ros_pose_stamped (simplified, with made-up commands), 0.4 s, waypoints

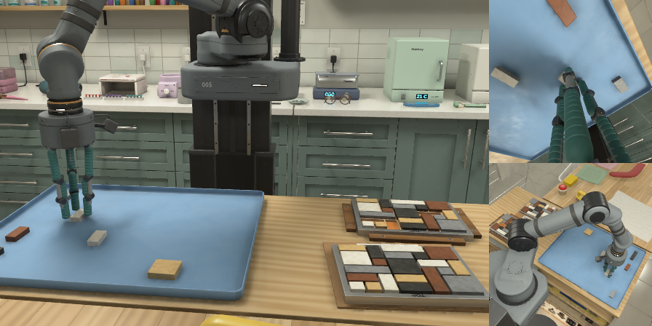R 463 -240 26, 0 -1 -100, -1 -100 1, 32. Base. Camera 1324 215 406, -95 -12 -30, -12 99 0
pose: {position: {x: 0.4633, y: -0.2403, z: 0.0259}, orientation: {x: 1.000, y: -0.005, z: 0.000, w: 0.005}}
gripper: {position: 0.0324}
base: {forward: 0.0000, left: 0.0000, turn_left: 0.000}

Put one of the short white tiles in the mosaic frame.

pose: {position: {x: 0.4631, y: -0.2402, z: 0.0261}, orientation: {x: 1.000, y: -0.004, z: 0.003, w: 0.004}}
gripper: {position: 0.0012}
base: {forward: 0.0000, left: -0.0005, turn_left: 0.000}
